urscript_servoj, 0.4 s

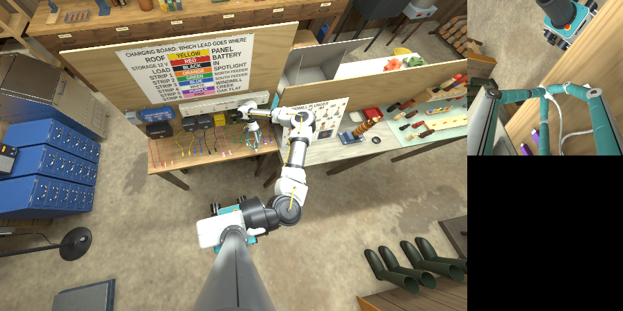R joints 96 37 -122 86 119 -92 34, 461 -284 31, -58 -7 -81, 80 9 -59, 5, tips 0 -5 196, 10 4 198, -10 4 198. Torso joints 427. Base. Camera 40 -22 1047, 36 -9 -93, -24 -97 0
servoj([1.6808, 0.6506, -2.1229, 1.5024, 2.0699, -1.6016, 0.5990])
rq_move(247)
set_thumb([0.000, -0.005, 0.196])
set_index([0.010, 0.004, 0.198])
set_middle([-0.010, 0.004, 0.198])
set_torso([0.427])
set_base([0.000, 0.000, 0.0000])

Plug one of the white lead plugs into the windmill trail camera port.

servoj([1.6842, 0.6512, -2.1208, 1.5028, 2.0721, -1.6062, 0.5995])
rq_move(242)
set_thumb([0.000, 0.001, 0.194])
set_index([-0.016, -0.002, 0.187])
set_middle([0.016, -0.003, 0.186])
set_base([0.000, 0.000, -0.0001])
